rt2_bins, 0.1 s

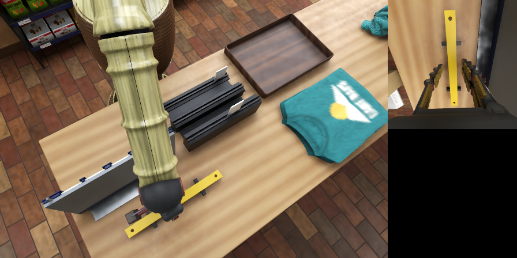R 751 31 869, 0 0 -100, -94 -35 0, 52. Camera 830 49 1627, -37 13 -92, 21 98 6

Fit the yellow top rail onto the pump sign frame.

0 128 129 123 128 128 128 155
